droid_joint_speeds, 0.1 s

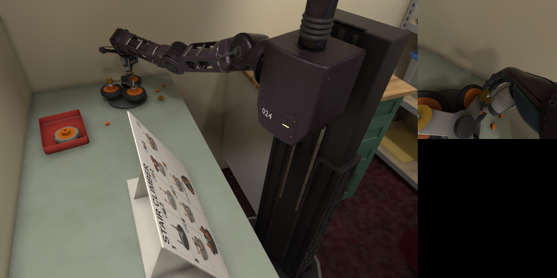R joints 15 62 46 36 -8 -77 60, 170 -780 106, 1 1 -100, -58 -82 -1, 24, tips 10 22 104, 20 58 105, 4 58 105, -8 34 51, -18 33 46. Torso joints 708. Base. Camera 629 371 746, -47 -60 -65, -80 61 2

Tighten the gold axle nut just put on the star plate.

[-0.76, -0.24, 0.77, 0.64, 0.86, 0.39, -1.68, 0.68, 0.000, 0.000, 0.000, 0.000, 0.000, 0.000, 0.000, 0.000, 0.000, 0.000, 0.000, 0.000, 0.000, 0.000, 0.000, -0.001, 0.000, 0.000, 0.00]
